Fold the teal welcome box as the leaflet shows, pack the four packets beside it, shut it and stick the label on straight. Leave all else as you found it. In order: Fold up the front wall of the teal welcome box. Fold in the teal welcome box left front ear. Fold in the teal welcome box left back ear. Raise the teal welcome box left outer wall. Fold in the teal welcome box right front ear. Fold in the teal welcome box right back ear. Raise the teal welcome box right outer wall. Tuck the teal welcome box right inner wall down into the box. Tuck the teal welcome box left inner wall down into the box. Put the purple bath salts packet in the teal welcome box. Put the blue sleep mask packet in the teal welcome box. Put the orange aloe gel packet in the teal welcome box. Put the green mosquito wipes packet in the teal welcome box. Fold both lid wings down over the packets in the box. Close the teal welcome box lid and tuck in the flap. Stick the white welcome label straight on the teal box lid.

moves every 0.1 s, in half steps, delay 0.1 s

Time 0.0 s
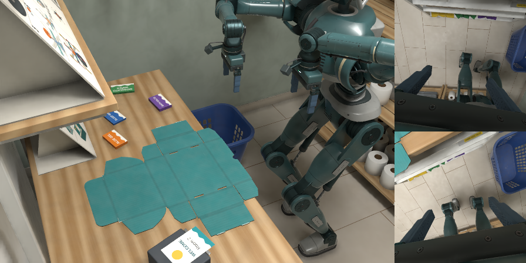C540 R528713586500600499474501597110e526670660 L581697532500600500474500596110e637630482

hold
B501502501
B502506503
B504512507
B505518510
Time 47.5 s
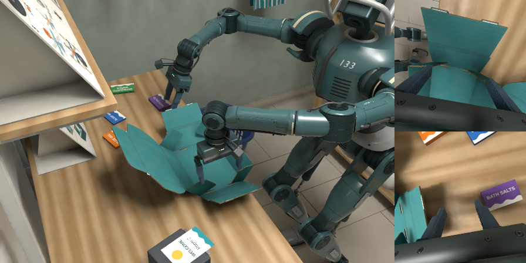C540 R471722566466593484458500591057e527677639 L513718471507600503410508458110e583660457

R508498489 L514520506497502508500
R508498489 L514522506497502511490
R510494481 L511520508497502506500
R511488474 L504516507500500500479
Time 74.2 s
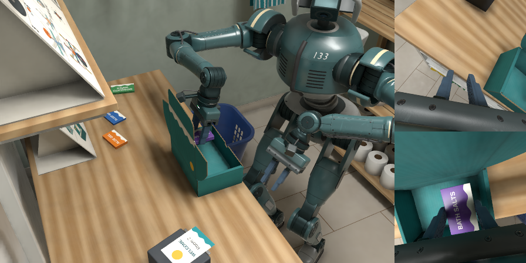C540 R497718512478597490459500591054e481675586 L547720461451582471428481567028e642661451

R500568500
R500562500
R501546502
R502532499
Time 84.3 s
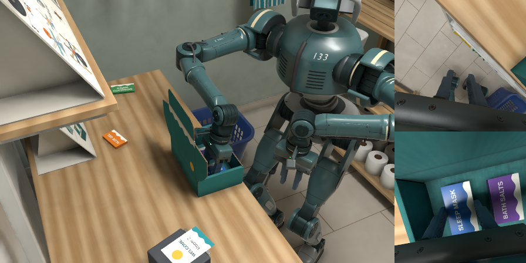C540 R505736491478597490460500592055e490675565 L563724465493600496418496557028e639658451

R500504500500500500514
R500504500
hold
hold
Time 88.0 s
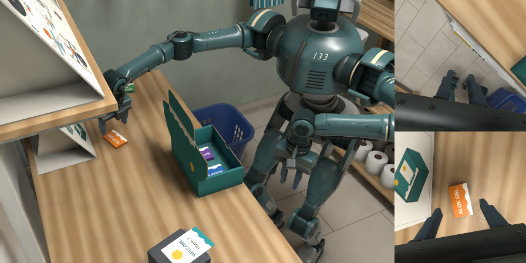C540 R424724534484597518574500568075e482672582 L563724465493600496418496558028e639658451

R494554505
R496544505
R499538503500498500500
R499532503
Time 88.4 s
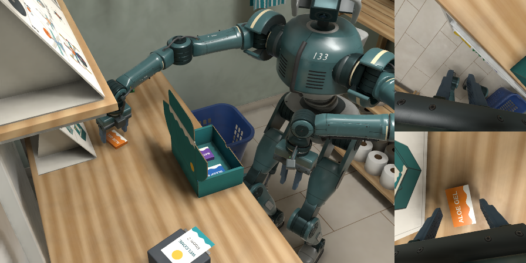C540 R423735536484597518574500568075e482677582 L563724465493600496418496557028e639658451

R498518501
hold
hold
R500504500500500500469
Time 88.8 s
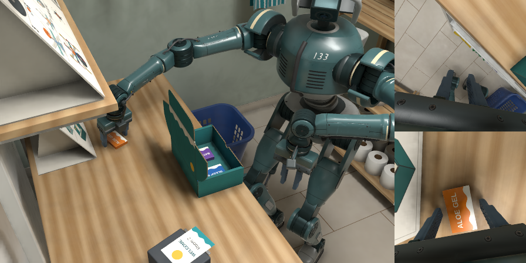C540 R423738536483597517573500568075e482679582 L563724465493600496418496557028e639658451

hold
hold
R501504502
hold
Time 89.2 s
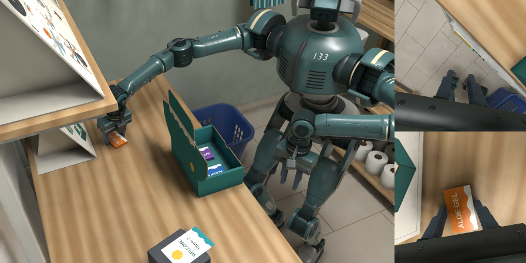C540 R423738536483597517573501568052e482679582 L563724465493600496418496557028e639658451

hold
hold
R501504502502500499493
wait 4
R502456504502500499504
R507410510502498499500
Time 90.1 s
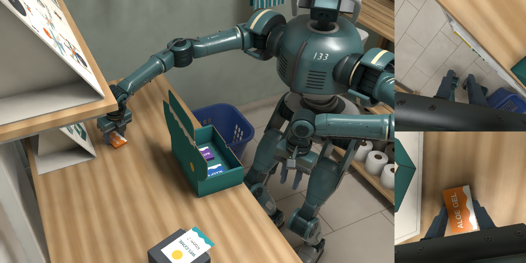C540 R423738536483597518573500568049e482679582 L563724465493600496418496557028e639658451

R520388526497490499500
R536396542497484499500e481442593
R550404553497480499500e487452604
R563406555497476499500e495462602
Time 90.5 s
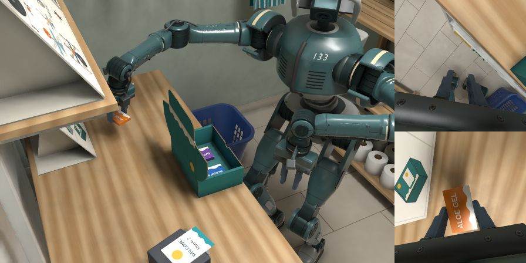C540 R429715543481597515567502574049e479668595 L563724465493600496418496557028e639659451

R575412553497470499500
R589422548497468499500
R603438536497466499500
R617452524499462498500
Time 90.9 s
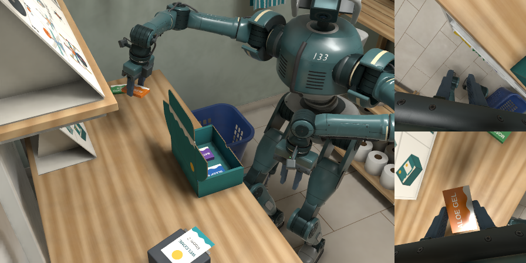C540 R447696554477597507548505588049e479662617 L563724465493600496418496557028e639659451

R624476507499458498500
R626498490499456498500
R621520468502456499500
R614534447502456499500e492492459
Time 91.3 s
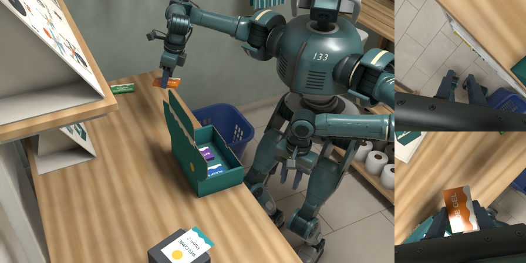C540 R474693554476597499518505598049e481661626 L563724465493600496418496557028e639659451

R600546427502458499500e490492433
R584554411502458499500e491498410
R560556396502460499500
R541554386502460499500
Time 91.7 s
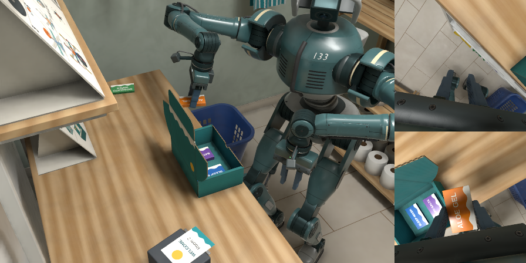C540 R493703537476597494486503599049e479660612 L563724465493600496418497557028e639658451

R519546377503462501500
R500538380503468501500
R497524420500480500500
R500510470498492501500
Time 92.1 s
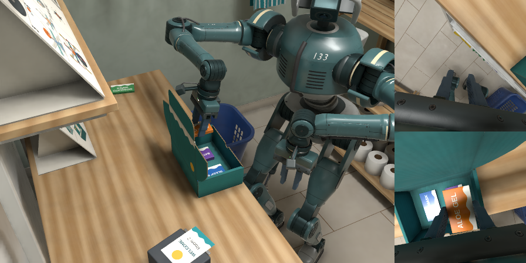C540 R497712512478597491462500592049e481663589 L563724465493600496418496557028e639658451

hold
hold
R501534497
R501566497
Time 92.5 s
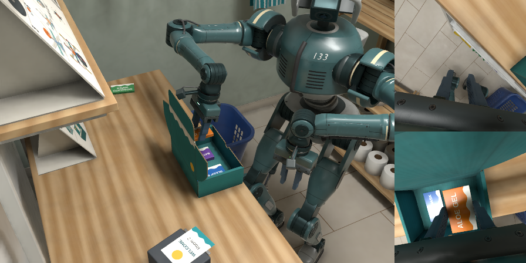C540 R497713511477597490460500592049e481664586 L563724465493600496418496557028e639658451

R501582497
R502578499
R501562502
R500542500
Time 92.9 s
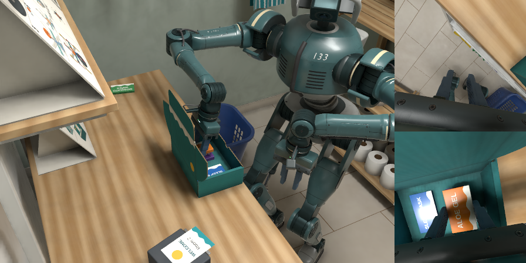C540 R497731511478597490460500592049e481672585 L563724465493600496418496557028e639658451

R500522500
R500506500500498500513
hold
R500504500502500499500
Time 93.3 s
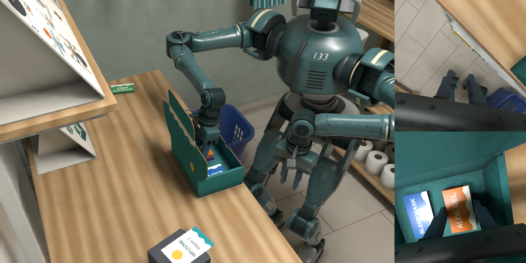C540 R497734511478597490460500591057e481674585 L563724465493600496418496557028e639658451

hold
hold
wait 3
R500496500
hold
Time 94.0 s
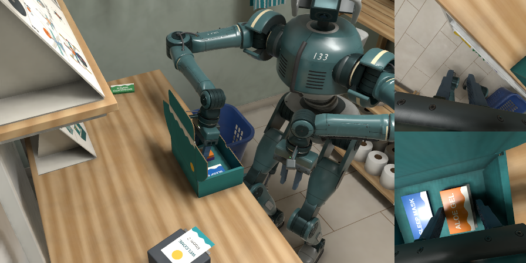C540 R497735511478597490460500592062e481674585 L563724465493600496418496557028e639658451

hold
hold
R500454500
R498410501500500500519
